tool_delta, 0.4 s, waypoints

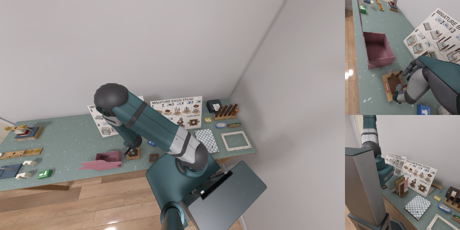R -299 829 249, 0 96 -28, -72 20 67, 17, tips 17 25 106, 17 69 108, 6 43 74. Base. Head -32 56. Camera 948, 0 83 56, 100 0 0

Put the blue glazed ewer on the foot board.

R519504478515520545501t499500501i500500500m500500499 B500500500
